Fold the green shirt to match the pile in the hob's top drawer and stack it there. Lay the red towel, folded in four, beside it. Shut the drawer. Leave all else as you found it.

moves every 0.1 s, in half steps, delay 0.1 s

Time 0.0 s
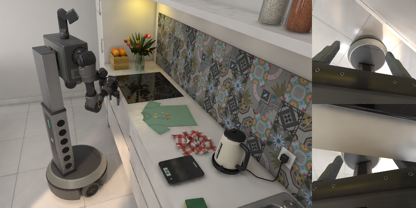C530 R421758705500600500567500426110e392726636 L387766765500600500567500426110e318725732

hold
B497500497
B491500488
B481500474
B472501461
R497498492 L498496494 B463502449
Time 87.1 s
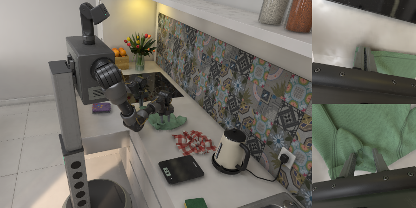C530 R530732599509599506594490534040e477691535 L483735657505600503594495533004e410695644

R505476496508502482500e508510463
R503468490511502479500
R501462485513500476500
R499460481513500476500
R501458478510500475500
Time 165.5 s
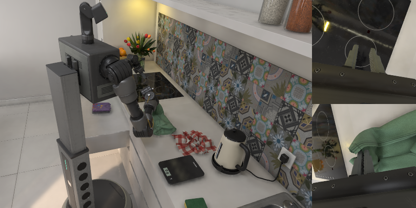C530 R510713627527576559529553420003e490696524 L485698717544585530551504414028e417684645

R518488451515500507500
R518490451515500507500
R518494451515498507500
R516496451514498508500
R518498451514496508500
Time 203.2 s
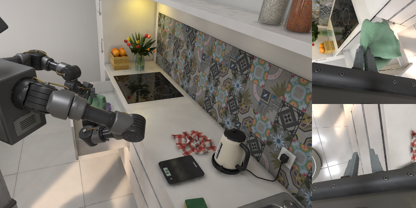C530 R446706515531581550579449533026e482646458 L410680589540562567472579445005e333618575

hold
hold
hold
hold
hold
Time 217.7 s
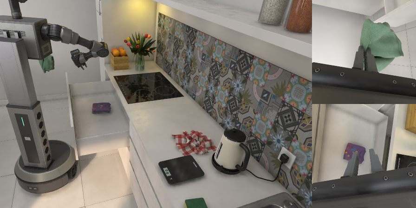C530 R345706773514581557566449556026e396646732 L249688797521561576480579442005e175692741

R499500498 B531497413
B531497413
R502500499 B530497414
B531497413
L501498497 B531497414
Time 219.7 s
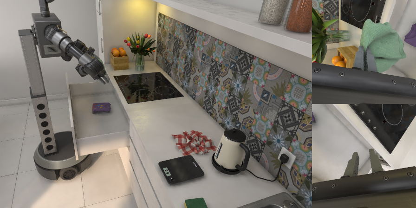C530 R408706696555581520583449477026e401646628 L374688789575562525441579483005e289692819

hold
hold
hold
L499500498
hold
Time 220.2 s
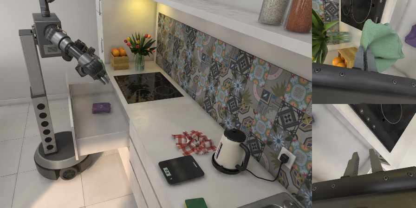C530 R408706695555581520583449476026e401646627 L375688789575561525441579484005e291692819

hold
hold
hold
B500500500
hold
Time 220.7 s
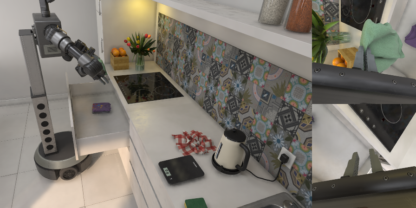C530 R408706695555581519583449476026e400646627 L375688788575561525441579484005e291692819

hold
hold
hold
hold
hold
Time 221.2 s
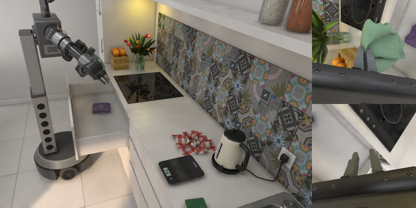C530 R408706695555581519583449476026e400646627 L375688788575561525441579484005e291692819

hold
hold
hold
hold
hold
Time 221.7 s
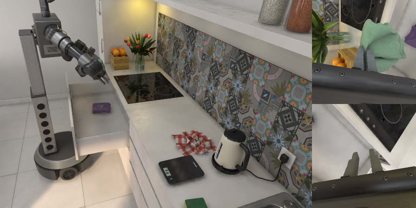C530 R408706695555581519583449476026e400646627 L375688788575561525441579484005e291692819

hold
hold
hold
hold
Re481516484
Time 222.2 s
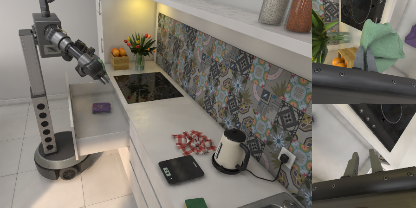C530 R408706695555581519583449476026e400646627 L375688788575561525441579484005e291692819

Re466530470
Re455538463
Re454536468
Re454536472
Re454536474
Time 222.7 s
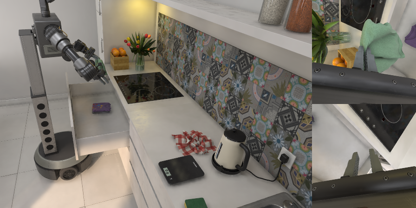C530 R408706695555581519583449476026e393652621 L375688788575561525441579484005e291692819

Re453538477
Re452538479
Re450538485
Re448538487
Re445540490
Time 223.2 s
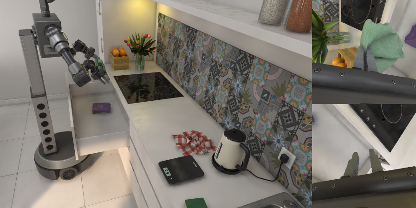C530 R408706695555581519583449476026e382661616 L375688788575561525441579484005e291692819

Re442542494
Re439544497
Re436544500
R500500500e434546505
Re431548510
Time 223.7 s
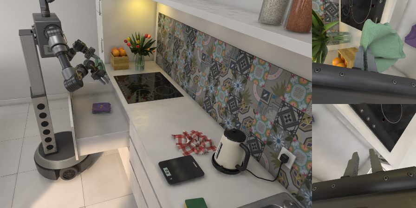C530 R408706695555581519583449476026e368671615 L375688788575561525441579484005e291692819

Re428550518
Re424550524
Re420548532
Re419550541
Re418548549
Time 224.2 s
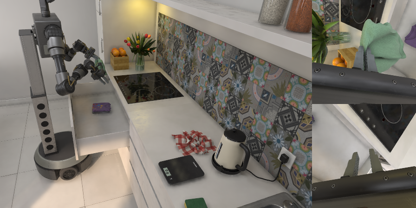C530 R408706695555581520583449476026e350683620 L375688788575561525441579484005e291692819

Re419546558
Re421542568
Re421540576
Re426534583
Re431530590
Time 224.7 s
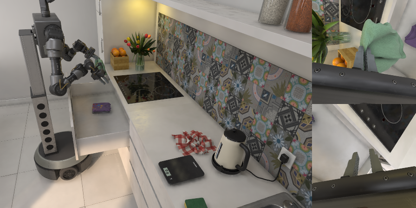C530 R408706695555581520583449476026e330694635 L375688788575561525441579484005e291692819

R499506498498500501500e438522587
R495524498495500504500e459510549
R490546497490500508500e483498500
R486572497485498512500e506490457
R482588498482496515500e529484434
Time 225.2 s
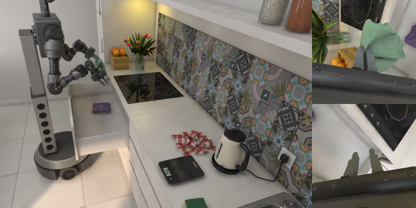C530 R407712695552584516585451479026e318698649 L375688789575561524441579484005e291692819

R477596500478496517500e548480427
R474598503479496518500e555482441
R472594504481496518500e538492475
R469594509486492520500e503506514
R468588516494484519500e442524568
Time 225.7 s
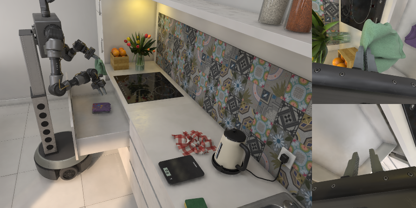C530 R401735695540592502591461489026e329694634 L375688788575562525440579484005e291692819

R465586519503478520500e396532617
R460584519508476521500e393524638
R458584520509474520500e423512631
R461582523509474520500e458504605
R461580523509474520500e480502584
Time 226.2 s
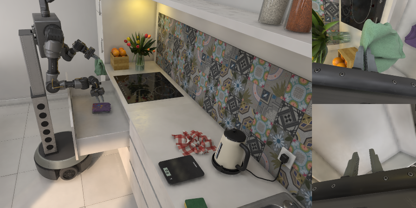C530 R392756699522597512597477506026e311699659 L375688788575561525441579484005e291692819

R462572525509476518500e496500563
R463560522506480517500e503500544
R471544519505484513500
R480530514503488509500
R489518506
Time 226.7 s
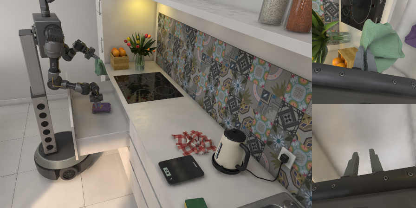C530 R384772705505598520597490522026e309700674 L375688788575561525441579484005e291692819

hold
R499500498
hold
hold
hold
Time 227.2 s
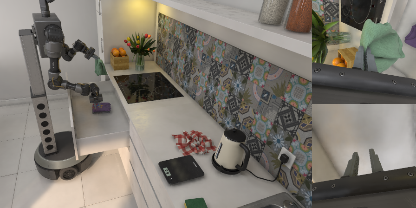C530 R383773705504598520597491524026e310700675 L375688788575561525441579484005e291692819

hold
hold
hold
hold
hold
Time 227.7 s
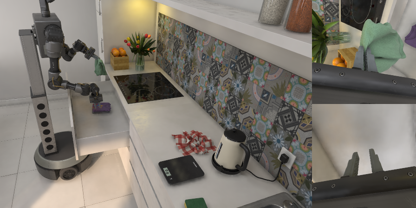C530 R383773705504598520597491524026e310700675 L375688788575561525441579484005e291692819

hold
hold
hold
hold
hold
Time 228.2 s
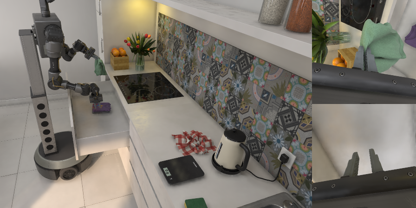C530 R383773705504598520597491524026e310700675 L375688788575561525441579484005e291692819

hold
hold
hold
hold
Re504502494
Re514504474
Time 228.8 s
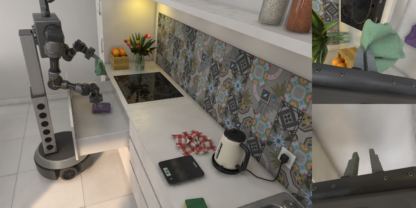C530 R383773705504598520597491524026e310700675 L375688788575561525441579484005e291692819

R502500499e526504454
Re535504444
Re541502442
Re544500439
Re550496434
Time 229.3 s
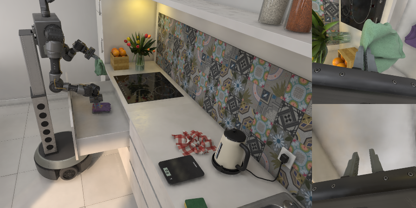C530 R383773705504598520597491524026e316700664 L375688788575561525441579484005e291692819

Re555494435
R500500500503500501540e556492439 L497504499
R501502497505500502540e542492457 L494514496
R503504497507500502540e526494473 L489526493499502503500
R503506497511498502540 L485540493498502505500
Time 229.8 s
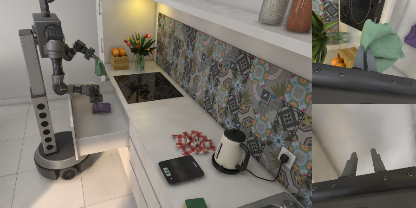C530 R383773705504598522597491524040e328699650 L375690788575561525441579484005e291692820

R505506496513498501540 L481550488496502506500
R506504493513498501540 L481556488495502504500
R508506493513498501540 L483558487496504506500
R506506493513498501540 L487560488496504506500
R506508493515498501540 L490560489496504506500e538466539
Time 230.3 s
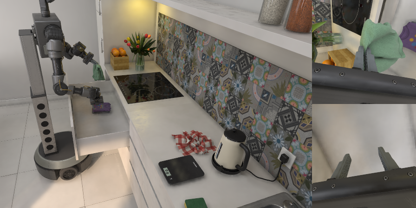C530 R385775704502595532596490524071e330698646 L370702785573565521437576483005e291689826

R506508493513498501531 L490560491498504505500e555452546
R506508493514498503500 L491562493496504508500e570442545
R509506495514500503500 L493562492496502508500e586434537
R508506493515500501500 L495562493496502508500e605420525
R506506493515498501500 L498562494496502506500e627406502
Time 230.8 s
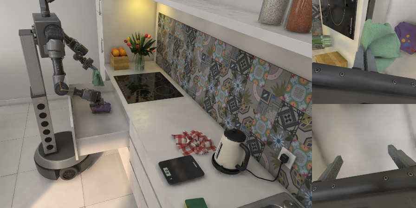C530 R386776702500590543597489524109e332697644 L368716783571568517434573483005e307676836

R506506493513498501500 L499564498498502507500e645390476
R508504493513498501500 L502562499e651382446
R508504493513498501500 L503564503500500506500e641382414
R506506493513498501500 L507562506500500506500e616402398
R506506493513500501500 L507560506e578434405
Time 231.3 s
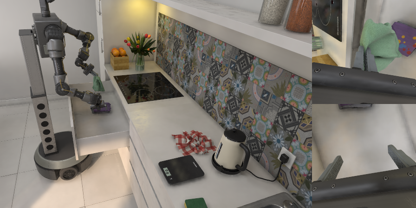C530 R388778701498585553596487524109e335696642 L369731783570570516432572483005e340650828

R506506493513500501500 L508560504502500506500e536474446
R506504493513498501500 L507560502500502504500e493506505
R505504496513498501500 L509558501499502503500e463536550
R505504496513498501500 L512554504e444554563
R505504496513498501500 L518550504499502496500e447558541
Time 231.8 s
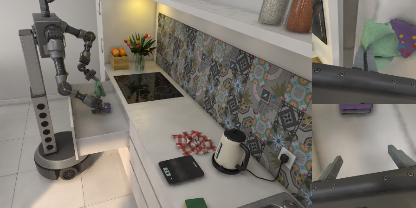C530 R390779699497578562596485523109e340696642 L371746783567572517430569483005e346646820

R508504493513498501500 L523548504500502496500e459550515
R505506492513498501500 L524544502500502496500e476540494
R505506492511500502500 L522540502501502497500e484532487
R504504494509500501500 L516532503501502497500e491524486
R503500497507500502500 L510522505e493516492
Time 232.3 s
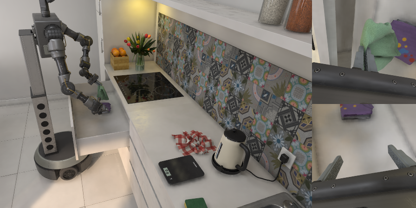C530 R391781698495571570596484523109e346694642 L377757784569570517432571484005e337657824

L505512502
hold
hold
hold
hold
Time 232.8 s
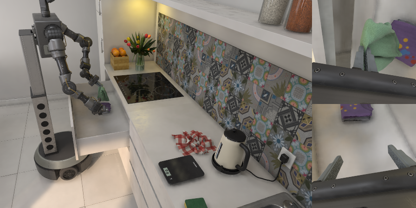C530 R391780697495569572596484522109e349694642 L378759785570570516432572484005e336660823

hold
hold
hold
hold
hold
hold
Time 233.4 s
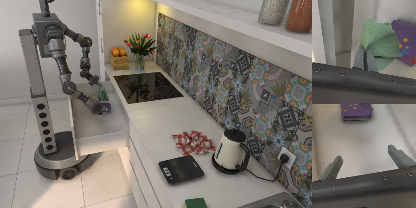C530 R391780697495569572596484522109e349694642 L378759785570570516432572484005e336660823

hold
hold
L508504504499500498500
L519510506500500496500
L531516510500500496500e491516493
L538518510502500495500e483524494
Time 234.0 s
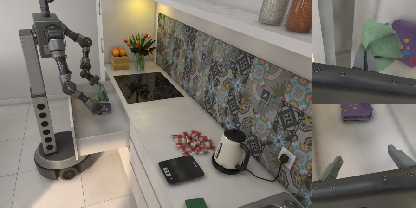C530 R391780697495569572596484522109e349694642 L379760785571569516433573484005e336660823

L541520513502500493500e478530493
L540522511501500491500e480532486
L543520512502500489500e480534482
L545518511504500488500e480536475
L547518511503500486500e478538470
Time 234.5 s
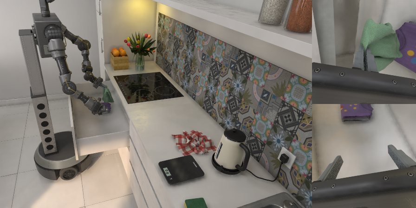C530 R391780697495569572596484522109e349694642 L389765788575564518438577485005e332667820

L544516509503500484500e476540464
L541516508504500482500e471542457
L535518508505500483500e469546450
L525524506504500488500e465546447
L517534505502500493500e461546442
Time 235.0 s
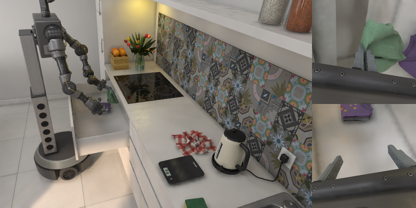C530 R391780697495569572596484522109e349694642 L400770791582554520448584487005e325677811

L511542500e459546430
L504546500499500503500e461542416
L495544498498500507500e466532419
L486540497497500510500e472522429
L472534493497500514500e487510488
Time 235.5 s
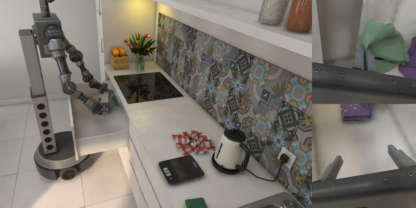C530 R391780697495569572596484522109e349694642 L402779791583553519449585488005e316687794

L461526493497500514500e492502537
L454520491497500514500e491500563
L453518489497500514500
L455516489497500514500
L453518488497500516500
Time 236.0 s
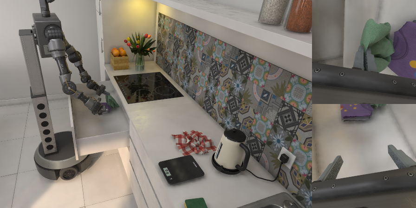C530 R391780698495569572596484522109e349694642 L393786789576562518440578485005e313688799

L451522488497500516500
L451524488495500517500
L452524492495500517500
L453522489495500517500
L453524489495500517500
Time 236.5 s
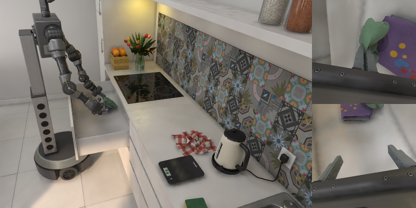C530 R391780697495569572596484522109e349694642 L382791787567572516430569483005e311688806

L455524489495500517500
L456524491495502517500
L456524491495500517500
L460522491495500517500
L462522490496500518500
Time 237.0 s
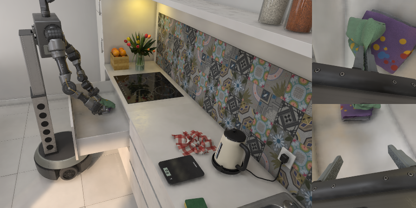C530 R391781697495569572596484522109e349694642 L371797784557581513421559481005e308689809

L465522492496500518500
L464522490496500518500
L469520492497500516500
L472518493497500514500
L479516495498500511500
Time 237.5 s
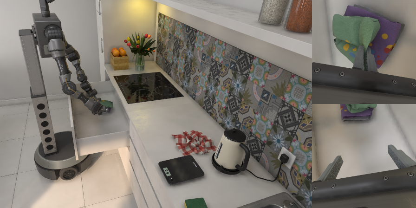C530 R391781697495569572596484522109e349694642 L363802782545589511414546479005e306690808

L483512495497500510500
hold
hold
hold
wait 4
L494512500500500504500
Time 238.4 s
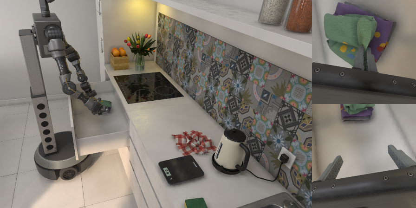C530 R391780697495569572596484522109e349694642 L359804781540591509411541478005e306690807

L489526498498502511500
L486534497497502516500
L487530499497500514515
L487520499499500509511
L484510497500500504525
